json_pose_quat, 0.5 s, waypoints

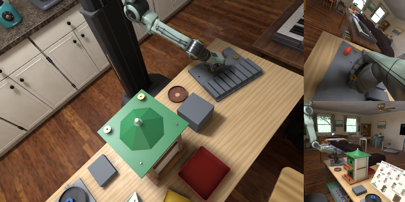R 502 138 31, 0 0 -100, 62 78 0, 18, tips 20 38 148, 31 74 150, 8 75 150, -13 48 73. Base. Camera 770 -559 915, -43 31 -85, 78 60 -18
{"arm": {"position": [0.502, 0.138, 0.031], "rotation": [0.000, 0.329, 0.944, 0.000], "gripper": 0.018, "thumb": [0.020, 0.038, 0.148], "index": [0.031, 0.074, 0.150], "middle": [0.008, 0.075, 0.150], "ring": [-0.013, 0.048, 0.073]}, "base": [0.000, 0.000, 0.000]}

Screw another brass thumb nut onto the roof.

{"arm": {"position": [0.503, 0.137, 0.047], "rotation": [0.001, 0.329, 0.944, 0.001], "gripper": 0.003, "thumb": [0.020, 0.051, 0.145], "index": [0.030, 0.069, 0.148], "middle": [0.008, 0.068, 0.147], "ring": [-0.013, 0.050, 0.068]}}
